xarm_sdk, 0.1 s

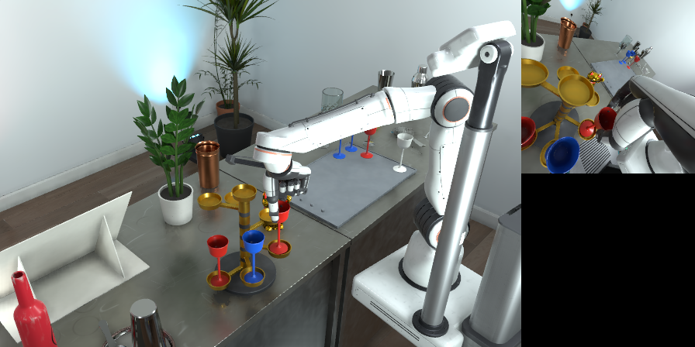R 377 298 264, -3 1 -100, 58 -81 -2, 32, tips 21 29 176, 21 100 178, 9 64 89, -14 61 80, -31 59 72. Base. Camera -532 1072 1115, 67 -52 -53, -61 -79 0
arm.set_servo_cartesian([376.5, 297.6, 264.5, -178.6, 1.2, 35.5])
arm.set_gripper_position(197)
arm.move_thumb(21.4, 29.1, 176.3)
arm.move_index(21.0, 100.0, 177.6)
arm.move_middle(9.4, 63.8, 89.2)
arm.move_ring(-14.1, 60.6, 79.8)
arm.move_little(-31.3, 59.5, 72.1)
base.move(0.0, 0.0, 0.0)

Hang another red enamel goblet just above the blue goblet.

arm.set_servo_cartesian([377.1, 297.4, 257.9, -178.6, 1.1, 35.5])
arm.set_gripper_position(103)
arm.move_thumb(22.3, 39.7, 174.6)
arm.move_index(22.2, 91.1, 176.1)
arm.move_middle(9.4, 63.9, 89.1)
arm.move_ring(-14.2, 60.9, 79.7)
arm.move_little(-30.3, 59.5, 72.5)
base.move(-0.1, 0.0, 0.0)
